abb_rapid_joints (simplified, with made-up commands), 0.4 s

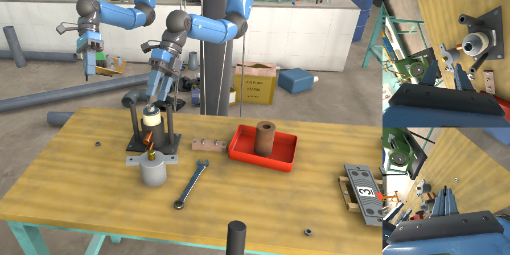R joints 3 9 105 22 -79 -160, 609 -162 225, 58 34 -74, -18 -84 -52, 5. L joints -14 12 100 -8 -72 89, 632 107 214, 65 -3 -76, -73 24 -64, 42. Torso joints 831. Base. Camera 1307 555 662, -73 -36 -58, -43 90 -2
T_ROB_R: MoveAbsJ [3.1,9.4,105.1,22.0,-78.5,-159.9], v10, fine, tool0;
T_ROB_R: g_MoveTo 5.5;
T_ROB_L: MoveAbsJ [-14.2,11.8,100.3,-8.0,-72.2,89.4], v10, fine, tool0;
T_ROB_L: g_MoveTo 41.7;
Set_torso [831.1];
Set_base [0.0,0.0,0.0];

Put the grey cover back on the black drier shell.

T_ROB_R: g_MoveTo 0.0;
T_ROB_L: MoveAbsJ [-4.6,18.2,90.0,7.7,-68.5,122.6], v200, fine, tool0;
